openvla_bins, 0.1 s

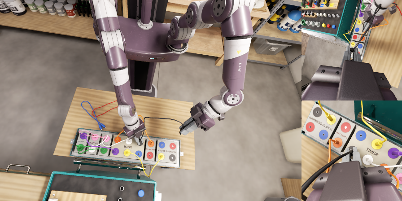R -59 211 789, 20 77 61, -83 46 -31, 11. L 137 121 620, -62 63 47, -7 -65 76, 11. Base. Camera 873, 11 -41 -90

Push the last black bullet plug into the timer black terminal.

128 129 130 128 128 128 0 128 128 128 128 128 128 1 128 128 128
